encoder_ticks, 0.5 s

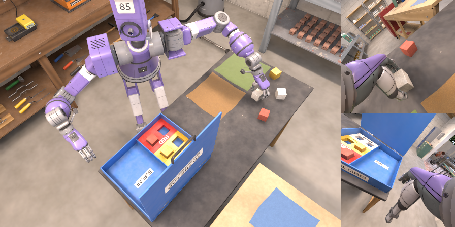R joints 29 55 25 114 73 -90 -14, 431 -390 179, 0 0 -100, 91 42 0, 96, tips 15 -12 123, 21 106 124, 4 106 125, -13 107 122. L joints 131 111 -125 91 79 -32 8, 326 628 42, -1 0 -100, -92 -39 1, 66, tips 15 -6 124, 24 -87 125, 6 -87 125, -10 -40 66. Torso joints 423. Base. Camera 1097 -105 1300, -54 12 -83, 31 95 -6
2378,2672,2331,3346,2878,1025,1891,96,15,-12,123,21,106,124,4,106,125,-13,107,122,3537,3316,625,3079,2948,1682,2139,66,15,-6,124,24,-87,125,6,-87,125,-10,-40,66,423,0,0,2048

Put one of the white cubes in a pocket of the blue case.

2378,2672,2331,3346,2878,1025,1892,96,15,-12,123,21,106,124,4,106,125,-13,107,122,3537,3316,626,3079,2947,1681,2139,32,15,-20,124,24,-74,125,6,-75,125,-10,-41,65,423,0,0,2048
